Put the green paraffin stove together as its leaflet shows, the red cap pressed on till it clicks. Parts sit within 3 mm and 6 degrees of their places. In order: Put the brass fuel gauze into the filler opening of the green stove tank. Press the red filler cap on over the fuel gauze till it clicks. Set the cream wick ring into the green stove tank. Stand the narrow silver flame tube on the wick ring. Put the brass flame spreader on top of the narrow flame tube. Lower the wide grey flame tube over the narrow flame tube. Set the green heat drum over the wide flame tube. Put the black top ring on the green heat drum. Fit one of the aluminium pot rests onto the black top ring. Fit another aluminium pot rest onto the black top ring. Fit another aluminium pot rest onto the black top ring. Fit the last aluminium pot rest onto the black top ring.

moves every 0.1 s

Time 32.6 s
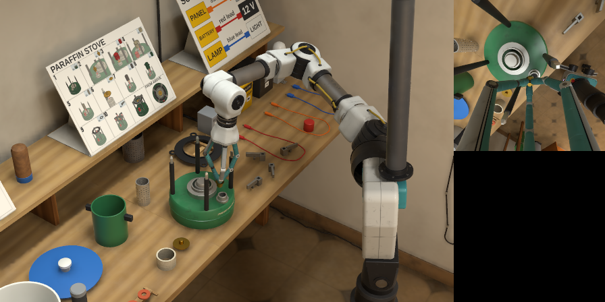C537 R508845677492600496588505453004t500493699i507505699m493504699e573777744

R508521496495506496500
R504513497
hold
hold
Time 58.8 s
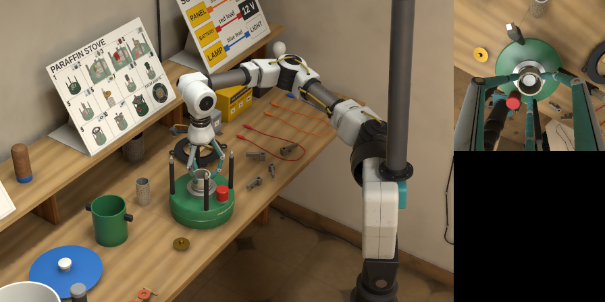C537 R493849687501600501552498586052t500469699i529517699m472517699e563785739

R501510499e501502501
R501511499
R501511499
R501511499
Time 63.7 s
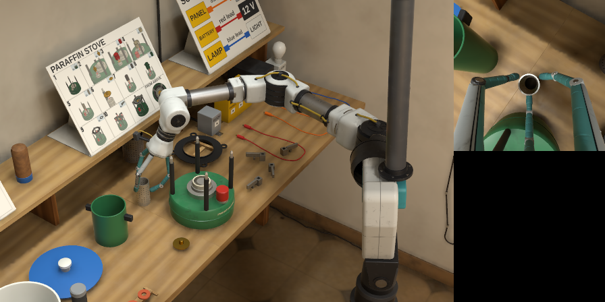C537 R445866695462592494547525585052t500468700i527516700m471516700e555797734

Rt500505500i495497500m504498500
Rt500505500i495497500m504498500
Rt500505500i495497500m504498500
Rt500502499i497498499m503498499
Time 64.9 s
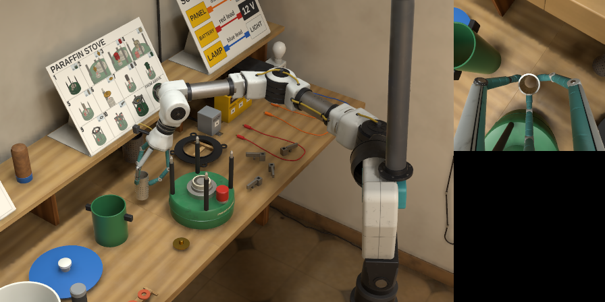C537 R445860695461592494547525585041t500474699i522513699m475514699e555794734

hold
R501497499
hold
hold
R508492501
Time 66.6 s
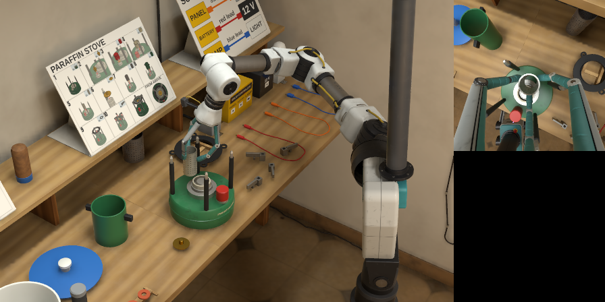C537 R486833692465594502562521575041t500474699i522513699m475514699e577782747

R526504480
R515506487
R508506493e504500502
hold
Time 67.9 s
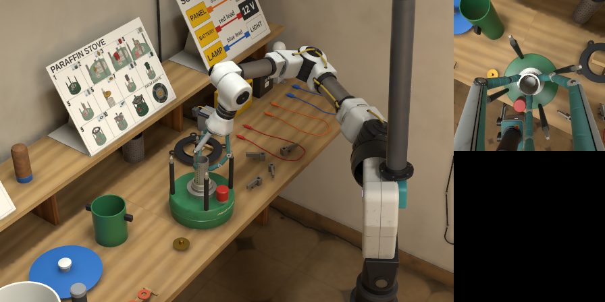C537 R493838687466594502562521575041t500474699i522513699m475514699e579782748

R501508499
R501503499
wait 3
Rt500506499i489495497m512495497
Rt500502500i496498499m504498499
Rt500499500i501500500m499500500
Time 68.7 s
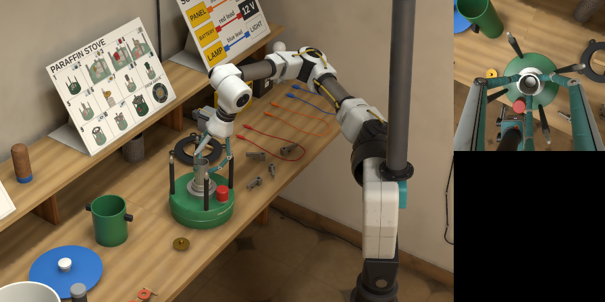C537 R493840687466594502562521575043t500473699i523514699m474515699e579783749

Rt500499500i501501500m499501500
Rt500498500i501501500m499501500
Rt500498500i502501500m498501500
Rt500494500i506503500m495503500
hold
Rt500496500m498501500
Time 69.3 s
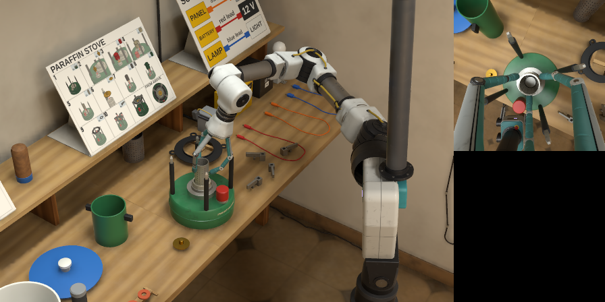C537 R493840687467594502562521575055t500467699i529517700m470518699e579783749

hold
R501497499
R501488499
R500478497
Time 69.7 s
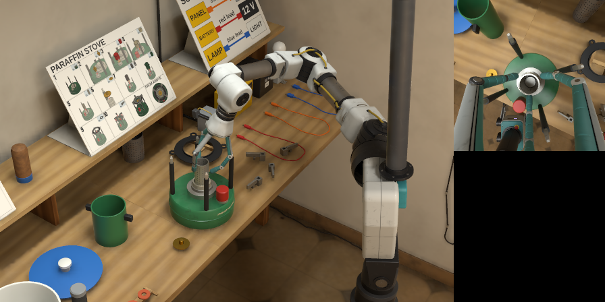C537 R493839687467594502562521575057t500466699i530517700m470518699e579783749

R498471491499502500500t500499501
R494471483498505500500t500501501i499499500m502499500
R483473471497511500500t500504500i494497499m506497499
R472477461495516499500t500502500i498499500m502499500
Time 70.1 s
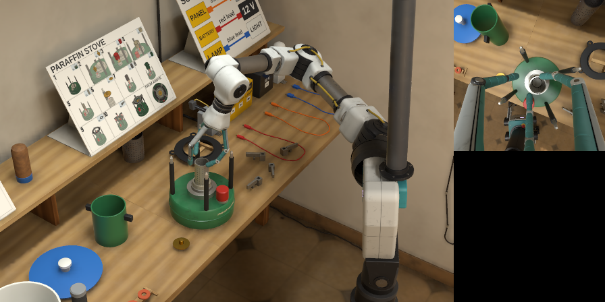C537 R490829681466594502568523569050t500468700i527516699m473516699e574779745

R465488452494522499500t500503500i498499500m502499500e452484465
R463500448493526499500t500507499i493496499m507496499e451488460
R470515447492529499500t500501500i499500500m500499500e457495463
R480527447491531499500t500504499i495497499m505497499
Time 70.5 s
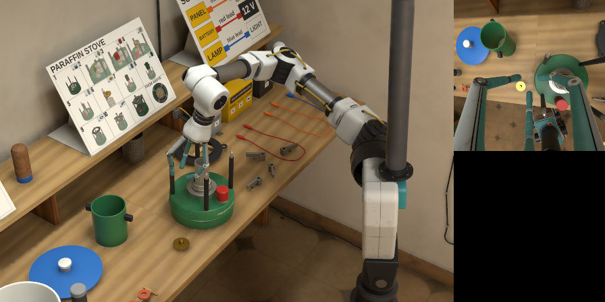C537 R478830663470595503587526542043t500471699i523514699m476514699e556774731

R492540451491531499500t500501501i500500501m500500501
R499548456492531500500t500502500i497498500m503499500
R504555464493530500500t500506498i492495498m508496498
R506558470493528500500t500504500i497498500m503498500
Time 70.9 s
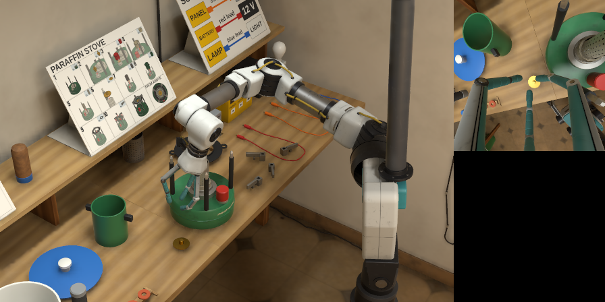C537 R477847649472596505596527505029t500477698i517510698m482511698e545779721

R506560478494524500500t500502500i498499500m502499500
R505558485495520500500t500505499i495497499m505497499
R504549491497513500500t500500501i501500501m499500501
R503538495498507500500t500503500i497498500m503498500
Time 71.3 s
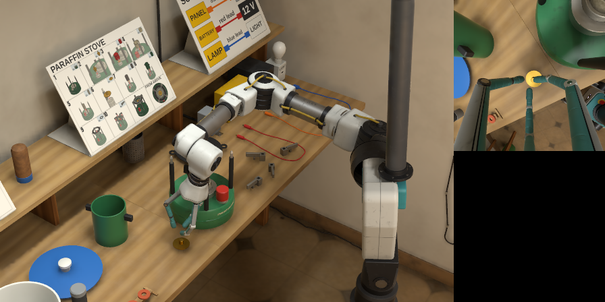C537 R478867644474596506595527482026t500479699i516509699m483509699e541788717

R502525497t500498501i504502501m497502501
R501515499m498501501
R501507499i503502501e500502500
hold
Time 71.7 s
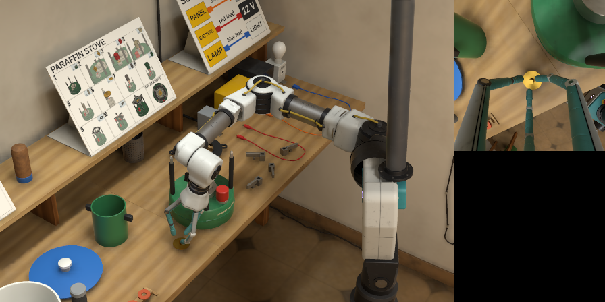C537 R479873644474596506594527481030t500479699i518510699m482511700e540792717

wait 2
R500499499
R500500499i499499499m501499499
R501504498i499500500m501500500
R502509498t500502500i498499500m501499500
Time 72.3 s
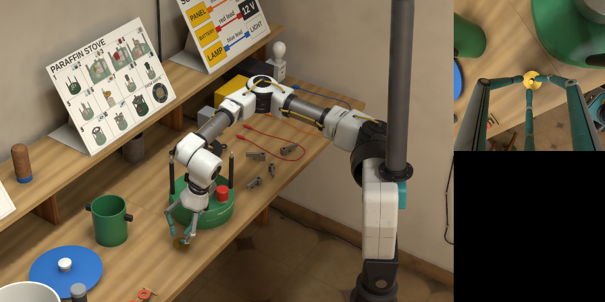C537 R479873644474596506594527481029t500479699i518510699m482510699e540792717

R502513498t500503499i496498499m504498499
R501513499t500501500i499499500m501500500
R501509499
hold
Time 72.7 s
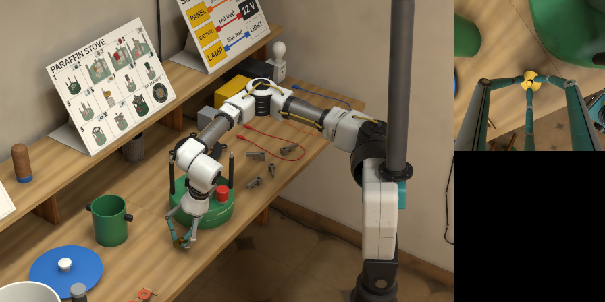C537 R479878644474596506594527481025t500480699i516509699m484509699e540794716

R501501499
Rt500502501i498500501m501499501
Rt500504501i496499501m503498501
Rt500505500
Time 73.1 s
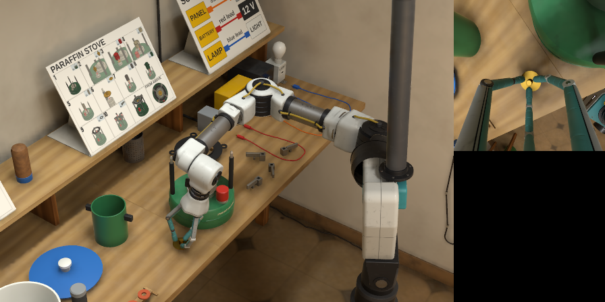C537 R479878643474596506594527481019t500483700i514507700m486507699e540794716

Rt500506499i495498500m504498500
Rt500506500i495498500m505498500
Rt500505500i495498500
Rt500499500i500501500m504498500
Rt500504498i496498498m504498498
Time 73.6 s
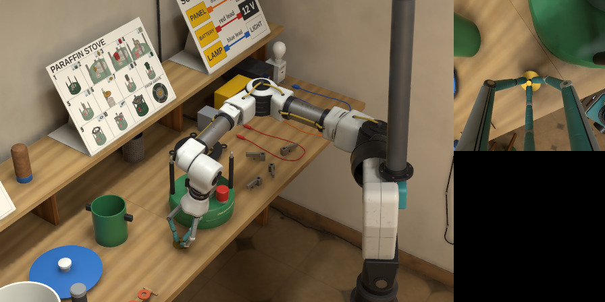C537 R479878643474596506594527481012t500487700i511506700m490505700e540794716

Rt500509496i491495496m509496496
Rt500513496i485492495m513493495
R501498499i485492495m513493495
R501490499
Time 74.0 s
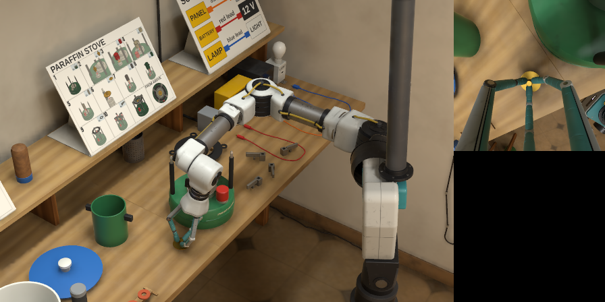C537 R479878643474596506594527481009t500489699i510506699m491505699e540794716

R501482499i486492495
R501478499i486491494
R501480499
R501487499
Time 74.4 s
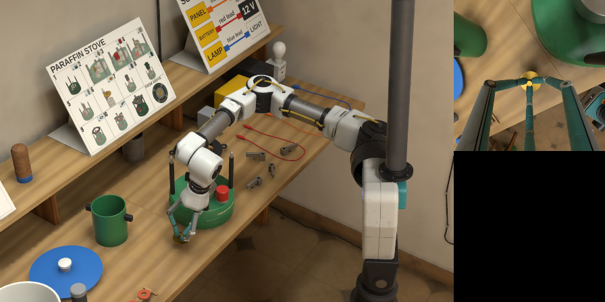C537 R479871643474596506594527481009t500489699i510506699m491505699e540791717

hold
hold
hold
R499491504
R497482510
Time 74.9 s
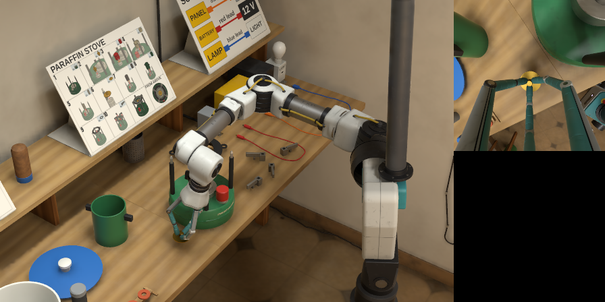C537 R479871644474596506594527481009t500489699i510506699m491505699e540791717

R495470518500500499500
R495461524500500498500
R495454529501501497500
R496451531501501497500
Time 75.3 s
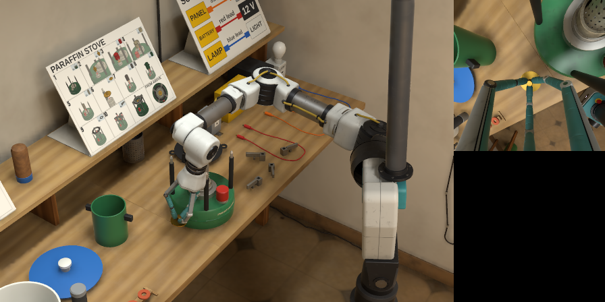C537 R477858652476597506595525481009t500489699i510506699m491505699e544786721

R499449532501501497500e515478513
R503448531501500497500e516478513
R509449532501500497500e518479514
R514451532501500497500
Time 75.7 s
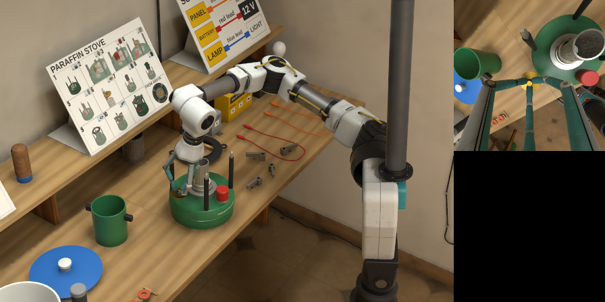C537 R477843662479598507596522480009t500489699i510506699m491505699e550778726

R521456536t500510497i485492494m513491495
R526463538
R530475540
R530485539
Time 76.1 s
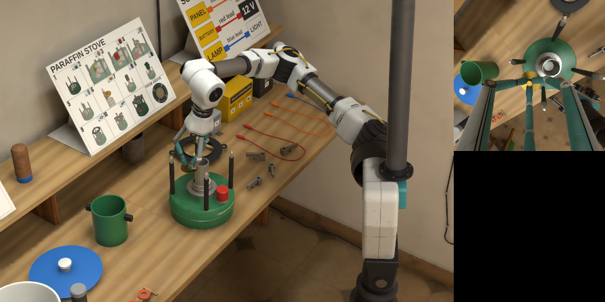C537 R486828677481598507596520480009t500489699i510506699m491505699e560774735

R525495533
R519501524t500508497i487493494m511493495
R511505513t500506498i489494496m509494496
R505506504
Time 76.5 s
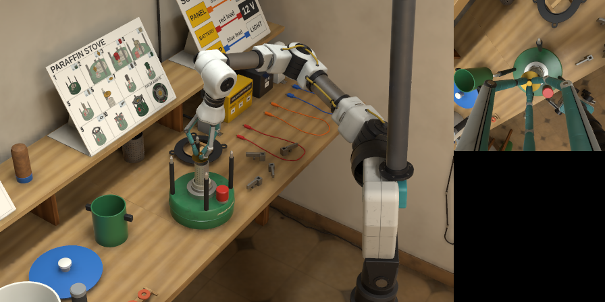C537 R492827687481598507596520480009t500489699i510506699m491505699e569776742

Rt500507498m509495496
hold
hold
R501499499
hold
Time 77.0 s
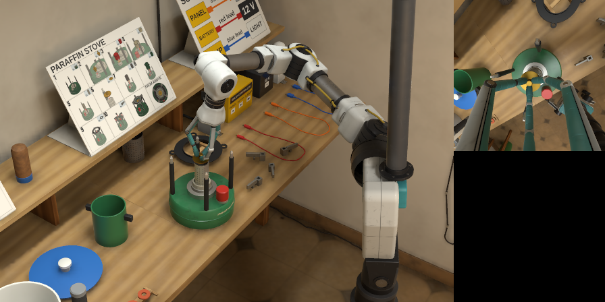C537 R493829687481598508596520480009t500489699i510506699m491505699e569777742

hold
R502499498
R502499497
R502501497
R502503498
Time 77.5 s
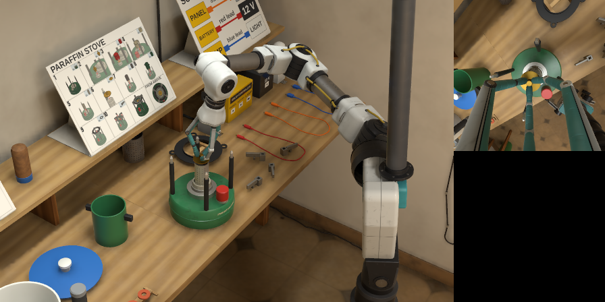C537 R493829687481598508596520480009t500489699i510506699m491505699e569777742

R502506498
R501507499
hold
hold
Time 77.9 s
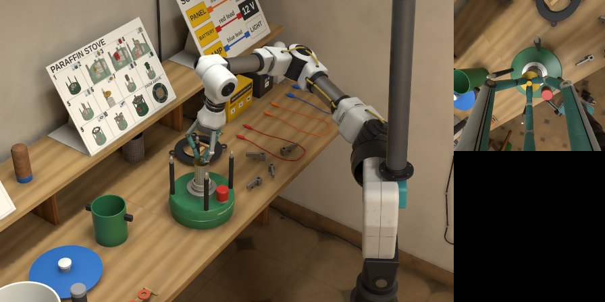C537 R493832687481598508596520480009t500489699i510506699m491505699e569778742

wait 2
Rt500503499i495497498m505497498
Rt500501500i500500501m500500501
Rt500499500i501500500m499500500
Rt500498500i501501500m499501500
Rt500498499i502501499m498501499
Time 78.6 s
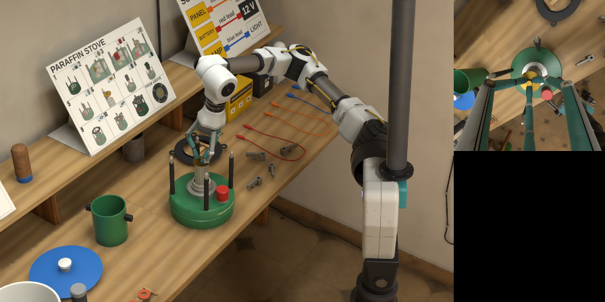C537 R493832687481598507596520480013t500487700i512507700m489506699e569778742

Rt500497500m498501500
Rt500495500i504502500m495503500
Rm495503500
hold
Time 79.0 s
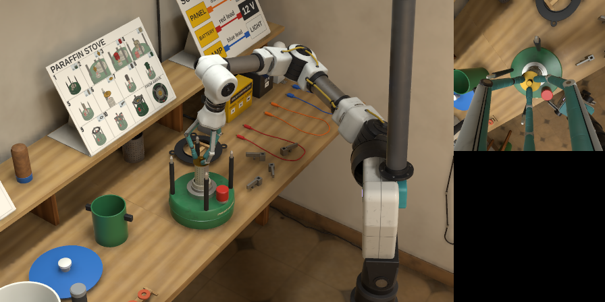C537 R493832687481598508596520480023t500482699i516509700m485508699e569778742

Ri501501500m497502501
R503495500500499501500m497502501
R505486502501497501500
R511481511503491502500m499501500
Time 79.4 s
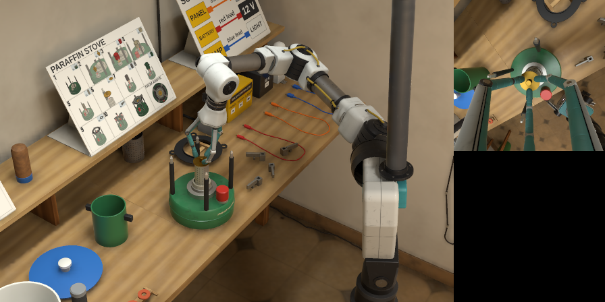C537 R494829688480598508596521483026t500481699i516509700m482510700e570778743

R518481523507482504500m501500500e531497516
R521488534510475506500m501499500
R520496538512470507500
R515503537514469506500t500499500i501501500m499500500
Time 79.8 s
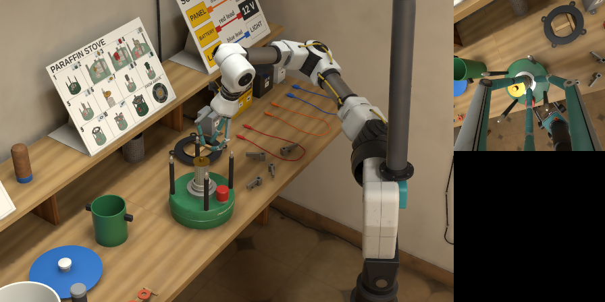C537 R500826700470595511595528515025t500481699i516509700m483510700e582778749

R510508535516468505500
R506509533517469505500t500495500i504502500m496502500
R504510531518469505500m497502500
R501511529519470505500t500495500i504502500m497502500
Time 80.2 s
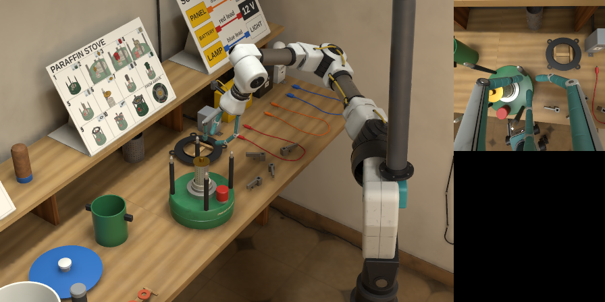C537 R501829711461590516582527550033t500477699i520511700m480511700e596783755

R499513527520470505500t500495500i505503500m496503500
R497514526520471504500m496503500
R495514525521471503500t500492500i507504500m493504500
R493514525522472503500t500496500i503502500m496502500
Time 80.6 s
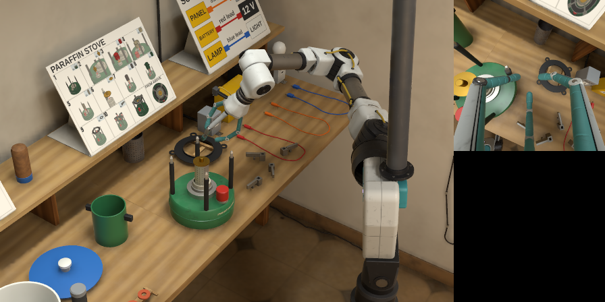C537 R499834722448583522554512583049t500468700i527515700m473516700e606788757

R491515523523473503500t500493500i506504500m493504500
R490516522524474503500t500497500i503502500m497502500
R488517521525474502500t500492500i507504500m493504500
R486518520526475502500t500497500i503502500m497502500
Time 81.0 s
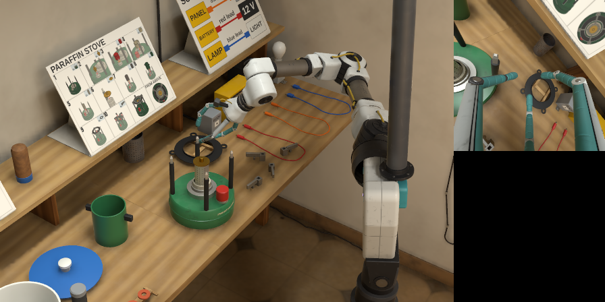C537 R494840731438574526524486596063t500461700i533519700m467519700e614792758

R485519520526476502500t500493500i507504500m493504500
R483520519527477501500t500497500i503502500m497502500
R482521519528477501500t500492500i507504500m493504500
R479523519529478501500t500497500i503501500m497501500
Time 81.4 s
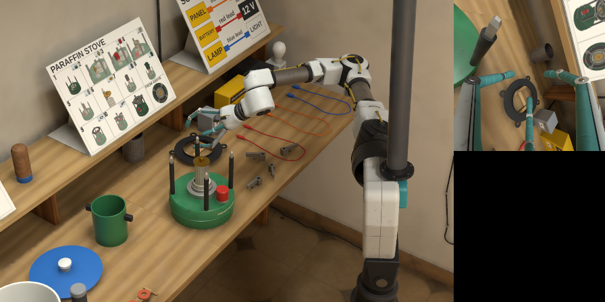C537 R488846737430565530501459591074t500456700i537522700m462522700e617795758

R476525519529479501500t500492500i507504500m493504500
R473527519527482500500t500497500i503502500m497502500
R470527518524485500500t500492500i507504500m493504500e480500499
R467525516518489500500t500489500i510506500m490505500e475501498
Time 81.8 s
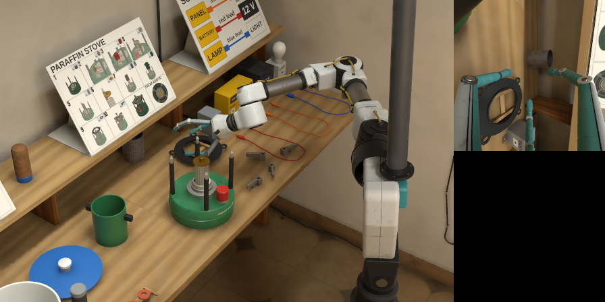C537 R476856746422554533480430569093t500447700i545526700m454526700e613796758

R466519513511494500500t500485500i514508500m487508500e470499497
R465515509t500489500
R463512505
R462511501
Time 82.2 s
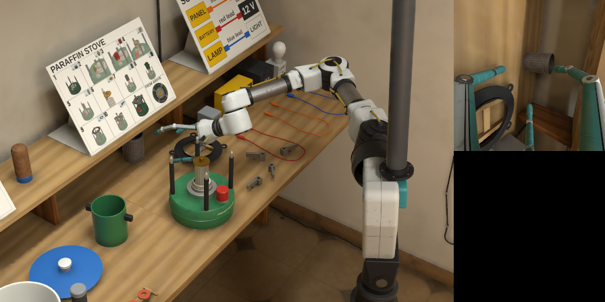C537 R463862749421552533478426563119t500434700i557533700m443533700e602796757

R462510498m499500500
R462509496
R462509495
R466508494
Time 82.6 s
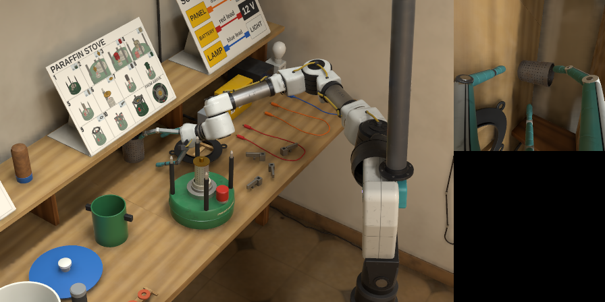C537 R449866748421552533478426563120t500434700i557533700m443533700e588797753

R473507495e472501489
R482503496
R491500498
hold
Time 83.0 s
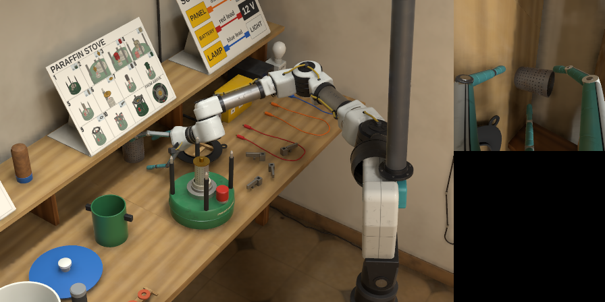C537 R443868748421552533478426563120t500434700i557533700m443533700e580797750

hold
hold
R495499501
R489499503
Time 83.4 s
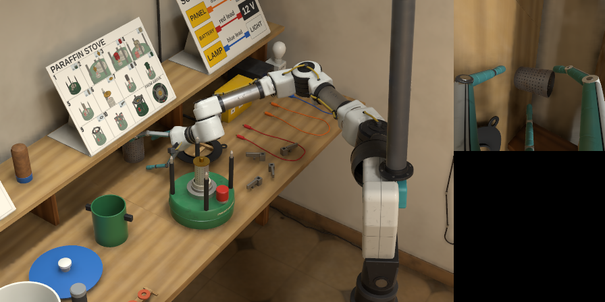C537 R442868748421552533478426563120t500434700i557533700m443533700e580797750

R484499505
R483499505
R483499506
R483500505
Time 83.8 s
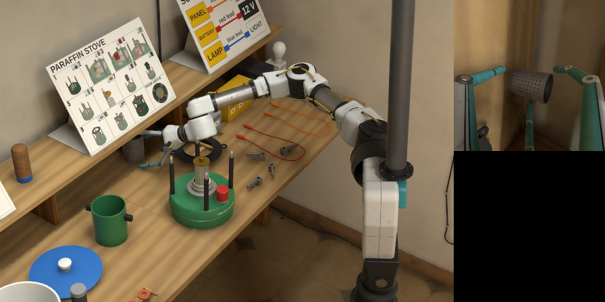C537 R436868750421552533478426563120t500434700i557533700m443533700e575797748

R483500506
R484500506t500502500i498499500m501499500
R489500506t500505500i497498500m503498500
R493501505i497498500
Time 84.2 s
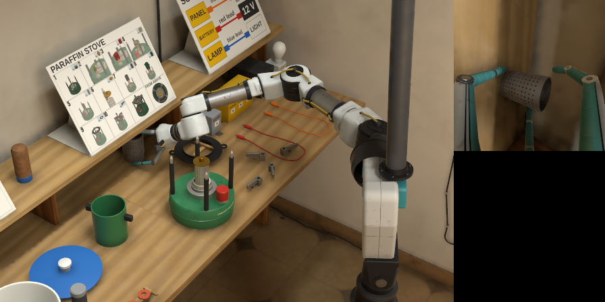C537 R430869753421552533478426563114t500437700i555532700m445532700e570798745

R498501505t500505500i496498500m503498500
R501501504t500504500i496498500m504498500
Ri496498500
Rt500503500i497498500m503499500
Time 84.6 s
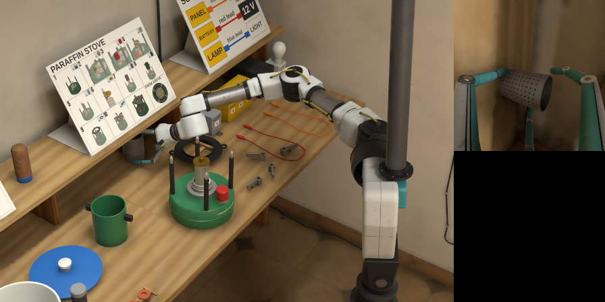C537 R430870755421552533478426563105t500442700i551530700m449530700e570798745

Rt500508500i491495500m508495500
Rt500503500i498498500m503498500
Rt500505500i496497500m504498500
Rt500500499i496498500m500500499
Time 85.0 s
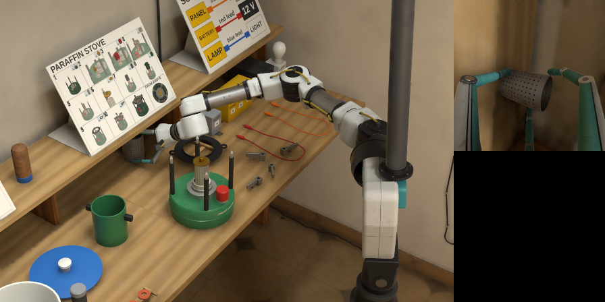C537 R430870754421552533478426563094t500447700i545526700m453527700e570798745

hold
Rt500499500i496498500
Ri496497500
Ri496497500
Rt500503500i498499499m503498500
Rt500508500i493496499m509495500
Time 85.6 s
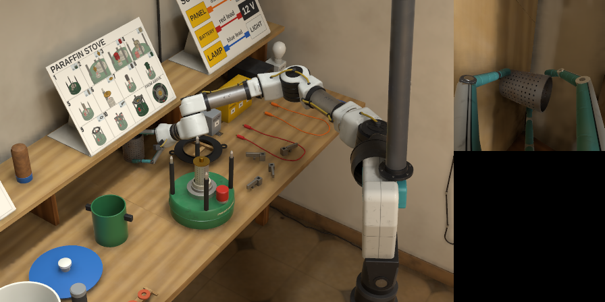C537 R430870754421552533478426563090t500446699i540522700m453527699e570798745

Rt500512499i487494498m515492499
R501497499t500511499i486493498m516491499
R503493498i488496498m516489499
R505489496
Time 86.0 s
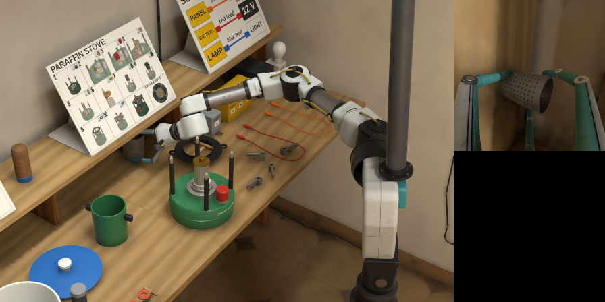C537 R430869754421552533478426563081t500452699i535518699m455528699e570798745

R508487494i492500499
R510486493i495502500m514488499
R512487492
R515489491t500509499i499500500m510488498
